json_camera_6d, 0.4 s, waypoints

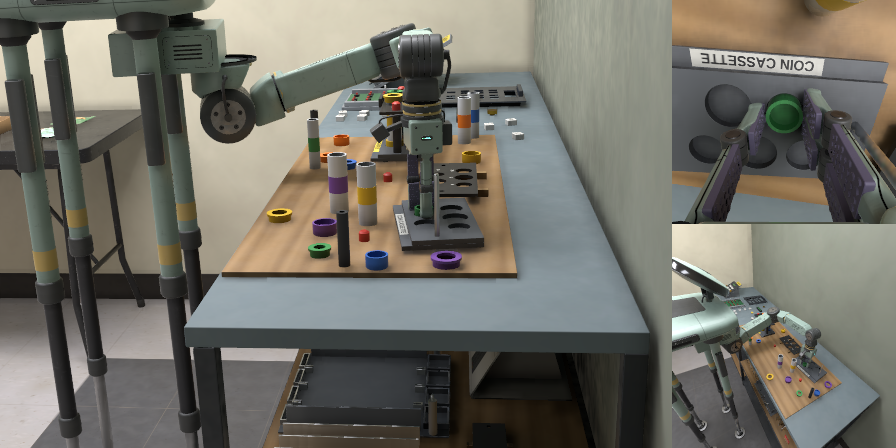R 148 -36 1548, 5 95 31, -8 -31 95, 33. Base. Camera 502, -5 -95 -31
{"arm": {"position": [0.148, -0.036, 1.548], "rotation": [-0.996, 0.071, -0.056, -0.076, -0.308, 0.948], "gripper": 0.033}, "base": [0.000, 0.000, 0.000]}

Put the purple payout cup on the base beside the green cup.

{"arm": {"position": [0.146, -0.046, 1.544], "rotation": [-0.996, 0.069, -0.056, -0.075, -0.306, 0.949], "gripper": 0.044}, "base": [0.000, 0.000, 0.000]}
